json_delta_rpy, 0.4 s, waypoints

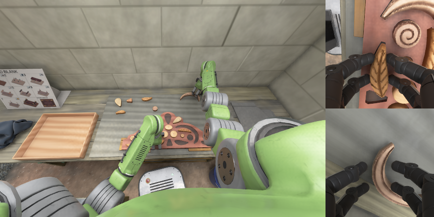R 633 -429 51, 0 0 -100, -42 91 0, 34, tips 18 -25 147, 18 25 147, -18 25 147, -18 -25 147. L 310 -20 60, 0 0 -100, 100 -8 0, 13, tips 19 15 145, 18 -15 145, -18 -20 146, -18 20 146. Base. Camera 103 -17 732, 55 -12 -83, -21 -98 0

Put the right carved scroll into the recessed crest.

{"right": {"position": {"x": -0.9, "y": -0.3, "z": -15.9}, "rotation": {"roll": 0.0, "pitch": -0.1, "yaw": 0.0}, "thumb": {"thumb_x": 0.0, "thumb_y": 0.2, "thumb_z": 0.2}, "index": {"index_x": 0.0, "index_y": 0.3, "index_z": 0.1}, "middle": {"middle_x": 0.0, "middle_y": 0.8, "middle_z": 0.1}, "ring": {"ring_x": 0.0, "ring_y": -0.3, "ring_z": 0.1}}, "left": {"position": {"x": 0.3, "y": -0.9, "z": -11.9}, "rotation": {"roll": 0.1, "pitch": -0.1, "yaw": 0.2}, "grip": 0.00, "thumb": {"thumb_x": 0.0, "thumb_y": -6.3, "thumb_z": -2.3}, "index": {"index_x": 0.0, "index_y": 9.9, "index_z": -3.4}, "middle": {"middle_x": 0.0, "middle_y": 15.9, "middle_z": -5.9}, "ring": {"ring_x": 0.0, "ring_y": -16.3, "ring_z": -6.1}}}
